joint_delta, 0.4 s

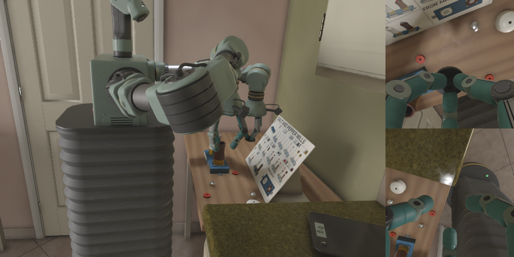R joints 119 74 -94 137 -111 125 39, 300 -329 324, 0 0 -100, -95 31 0, 43, tips 0 -30 147, 26 14 146, -26 15 146. L joints 92 4 -87 79 -128 116 -54, 512 -48 234, 0 2 -100, -1 -100 -2, 11, tips 0 14 146, 11 -6 145, -12 -6 145. Torso joints 438. Base. Camera 74 -998 605, 19 93 -33, 98 -19 4

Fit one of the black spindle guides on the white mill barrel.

R500501500501500500500501t500500500i501500500m499500500 L500500500501500500501489t500496498i490504495m511504494 B500497642
